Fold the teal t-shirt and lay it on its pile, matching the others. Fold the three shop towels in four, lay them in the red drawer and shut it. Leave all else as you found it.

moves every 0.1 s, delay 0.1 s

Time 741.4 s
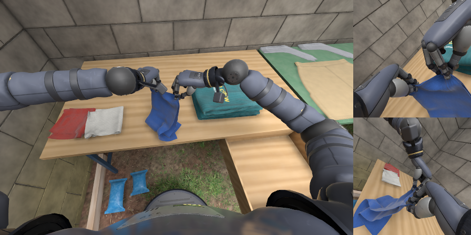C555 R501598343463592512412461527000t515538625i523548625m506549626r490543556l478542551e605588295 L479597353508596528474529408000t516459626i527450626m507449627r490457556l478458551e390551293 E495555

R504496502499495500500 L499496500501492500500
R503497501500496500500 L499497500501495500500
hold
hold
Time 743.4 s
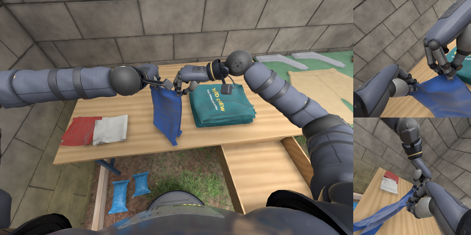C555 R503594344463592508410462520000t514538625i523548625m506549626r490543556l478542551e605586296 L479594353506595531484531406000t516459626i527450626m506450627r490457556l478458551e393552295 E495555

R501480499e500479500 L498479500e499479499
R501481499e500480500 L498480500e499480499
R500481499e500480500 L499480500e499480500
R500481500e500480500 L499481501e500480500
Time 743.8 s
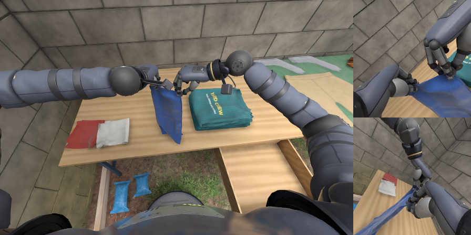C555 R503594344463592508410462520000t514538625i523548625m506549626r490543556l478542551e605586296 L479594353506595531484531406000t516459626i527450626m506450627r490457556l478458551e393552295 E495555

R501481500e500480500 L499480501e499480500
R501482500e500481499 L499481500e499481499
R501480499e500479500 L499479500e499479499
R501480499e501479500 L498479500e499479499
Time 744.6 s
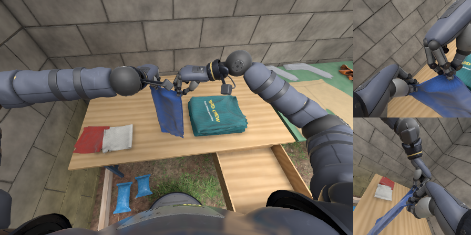C555 R502594344463592508410462520000t514538625i523548625m506549626r490543556l478542551e605586296 L479595353506595531484531406000t516459626i527450626m506450627r490457556l478458551e393552295 E495555

R501481499e501480500 L499480500e499480499
R501484499e500482499 L499483500e499483499
R501488500e500484498 L498487501e499484500
R500493500e500489498 L498492501e499489500
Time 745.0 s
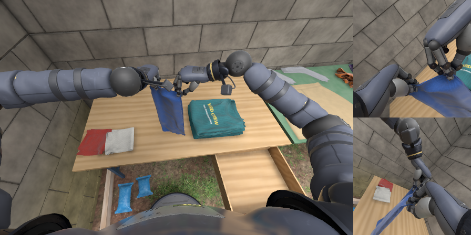C555 R503595344463592508410462520000t514538625i523548625m506549626r490543556l478542551e605586296 L479595353506595531484531406000t516459626i527450626m506450627r490457556l478458551e393552295 E495555

hold
hold
hold
hold
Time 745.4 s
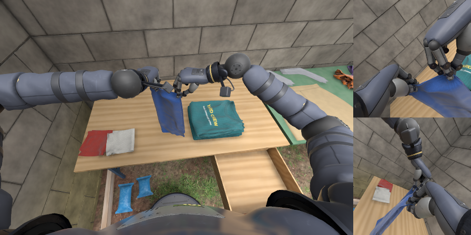C555 R502596344463592508410462520000t514538625i523548625m506549626r490543556l478542551e605586296 L479597353506595531484531406000t516459626i527450626m506450627r490457556l478458551e393552295 E495555

hold
hold
hold
hold
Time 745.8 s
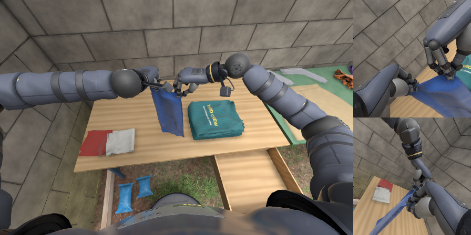C555 R502596344463592508410462520000t514538625i523548625m506549626r490543556l478542551e605586296 L479596353506595531484531406000t516459626i527450626m506450627r490457556l478458551e393552295 E495555

hold
hold
hold
hold
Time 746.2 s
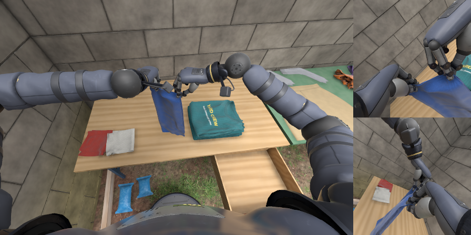C555 R502596344462592508410462520000t514538625i523548625m506549626r490543556l478542551e605586296 L479596353506595531484531406000t516459626i527450626m506450627r490457556l478458551e393552295 E495555

L499500500
hold
hold
hold
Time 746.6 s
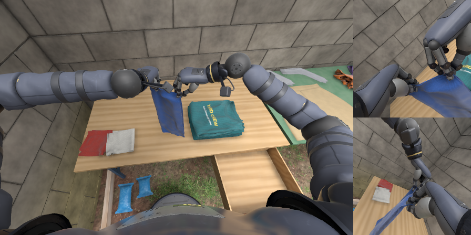C555 R502596344463592508410462520000t514538625i523548625m506549626r490543556l478542551e605586296 L479596353506595531484531406000t516459626i527450626m506450627r490457556l478458551e393552295 E495555

hold
hold
hold
hold
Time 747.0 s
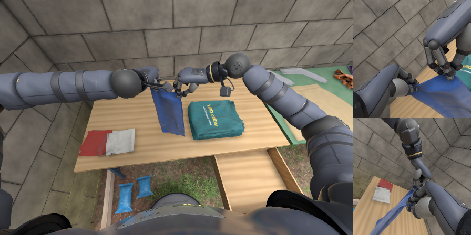C555 R502596344463592508410462520000t514538625i523548625m506549626r490543556l478542551e605586296 L479596353506595531484531406000t516459626i527450626m506450627r490457556l478458551e393552295 E495555

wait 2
B500500495
B500500487
B500500477
R503501500 B500500467
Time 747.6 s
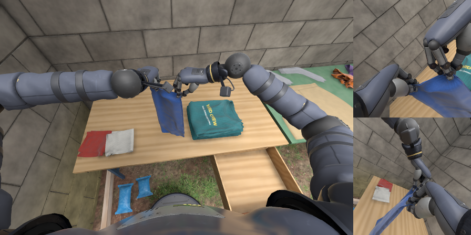C555 R502596344463592508410462520000t514538625i523548625m506549626r490543556l478542551e606586296 L479596353506595531484531406000t516459626i527450626m506450627r490457556l478458551e393552295 E495555

B500500459
L501500500 B500500451
R503501499 L501499500 B500500444
B500500438
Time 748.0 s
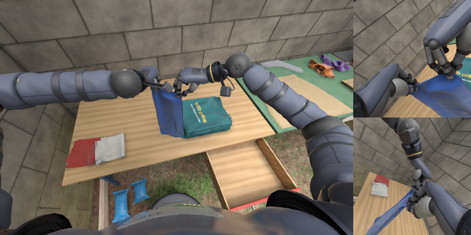C555 R503596344463592508410462520000t514538625i523548625m506549626r490543556l478542551e606586296 L479597353506595531484531406000t516459626i527450626m506450627r490457556l478458551e393552295 E495555

B500500433
L500500501 B500500428
B500500424
B500500421
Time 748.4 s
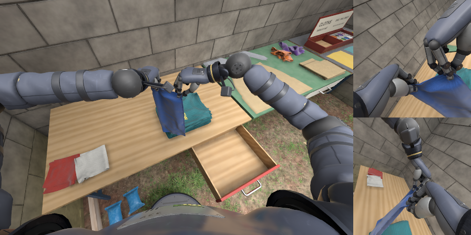C555 R503596344463592508410462520000t515538625i523548625m506549626r490543556l478542551e606586296 L479596353506595531484531406000t516459626i527450626m506450627r490457556l478458551e394552296 E495555

B500500420
B500500420
B500500421
B500500423
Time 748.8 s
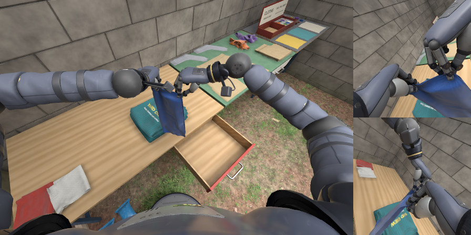C555 R503596344462592508410462520000t515538625i523548625m506549626r490543556l478542551e606586295 L479596354506595531484531406000t516459626i527450626m506450627r490457556l478458551e393552296 E495555

B500500426
B500500430
B500500435
B500500441
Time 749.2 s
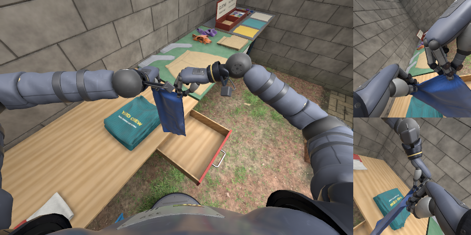C555 R503596344462592508410462520000t515538625i523548625m506549626r490543556l478542551e606586295 L479596354505595531484531406000t516458626i527450626m506450627r490457556l478458551e393552296 E495555

B500500448
B500500456
R499501499 L497500500 B500500465
B500500474
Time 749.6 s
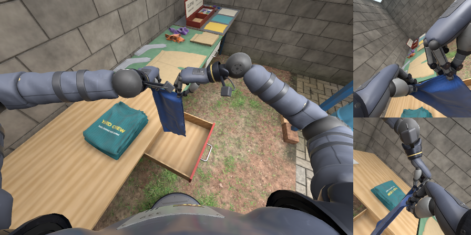C555 R503596344462592508410461520000t515538625i523548625m506549626r490543556l478542551e605586296 L479596354505595531484531406000t516458626i527450626m506450627r490457556l478458551e393552296 E495555

L497500500 B500500482
R498501499 L496500500 B500500491
hold
hold
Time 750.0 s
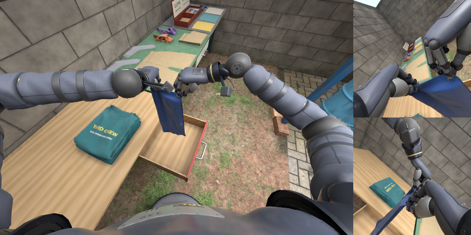C555 R502596344462592508410461520000t515538625i523548625m506549626r490543556l478542551e605586296 L479596353505595531484531406000t516458626i527450626m506450627r490457556l478458551e393552295 E495555

hold
L499500500
hold
hold
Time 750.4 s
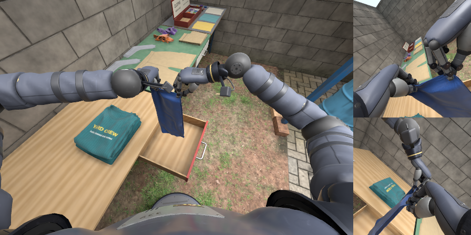C555 R502596344463592508410462520000t515538625i523548625m506549626r490543556l478542551e606586296 L479596353506595531484531406000t516458626i527450626m506450627r490457556l478458551e393552295 E495555

hold
R500500500500500500500 L500500500
E503503
E513513
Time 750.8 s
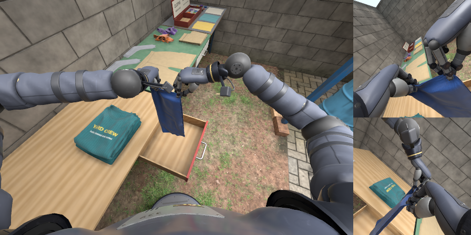C555 R502596344462592508410461519000t515538625i523548625m506549626r490543556l478542551e605586296 L479596353505595531484531406000t516458626i527450626m506450627r490457556l478458551e393552296 E495555

L499500500 E522522
E521521
L499500500500500500500
hold
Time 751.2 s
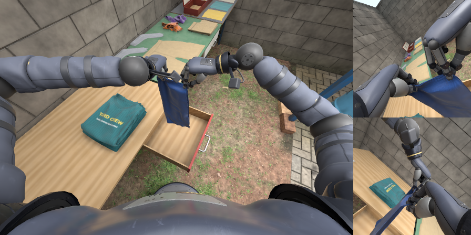C559 R510595344463592511411461525000t515538625i523548625m506549626r490543556l478542551e610584289 L487595356508595530477531408000t516458626i527450626m506450627r490457556l478458551e398551304 E499559

hold
hold
hold
R500500499
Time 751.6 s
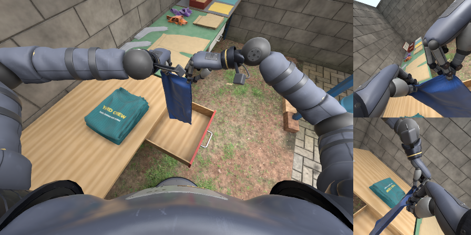C561 R512594344463592512412461527000t515538625i523548625m506549626r490543556l478542551e611584288 L490595356508595530476531408000t516458626i527450626m506450627r490457556l478458551e399551306 E500560

hold
hold
hold
hold
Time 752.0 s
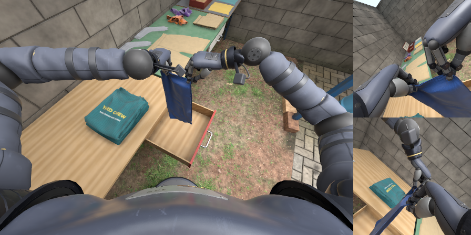C561 R512594344463592512412461527000t515538625i523548625m506549626r490543556l478542551e611584288 L490595356508595530476531408000t516458626i527450626m506450627r490457556l478458551e399551306 E500560

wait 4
R500502500
R500505500e500504500 L499504500e499504500
R501510499e501509500 L499510500e499510500
R501515500e501515500 L500515500e499515500
R500519500e500519500 L500518500e499519500
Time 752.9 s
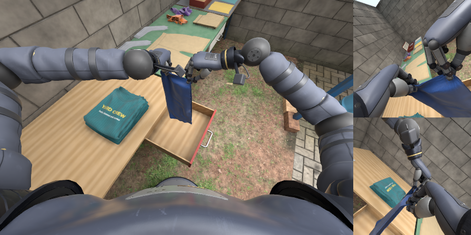C560 R512594344463592512412461527000t515538625i523548625m506549626r490543556l478542551e611583288 L490595356508595530476531408000t516458626i527450626m506450627r490457556l478458551e399550306 E500560

R500523500e500522499 L499523500e499522500
R500527500e500524498 L499527500e499524499
R501525500e500522498 L500524500e500523500
R501519499e501519499 L500519500e500519500
